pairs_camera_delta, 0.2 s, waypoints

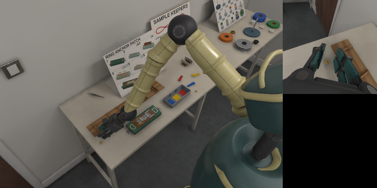R -214 214 1257, -64 52 56, -4 -75 66, 36. Camera 1943, 0 -66 -75

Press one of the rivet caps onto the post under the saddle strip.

position x=+2 y=+5 z=+7 grip=-17
